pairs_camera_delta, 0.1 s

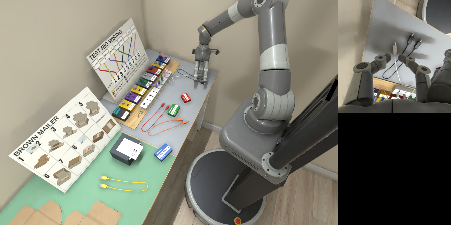R 209 -298 1329, 0 58 81, -9 81 -58, 18, tips 0 -22 176, 30 124 157, 0 19 178, -30 125 157. Base. Camera 1777, 0 -58 -82

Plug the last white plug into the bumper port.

position x=+0 y=+3 z=+4 rotation rx=+0.0 ry=+0.1 rz=-0.4 grip=-1 thumb thumb_x=+0 thumb_y=+0 thumb_z=+0 index index_x=+0 index_y=+0 index_z=+0 middle middle_x=+0 middle_y=+0 middle_z=+0 ring ring_x=+0 ring_y=+0 ring_z=+0 | base forward=+0 left=+0 turn_left=+0.0
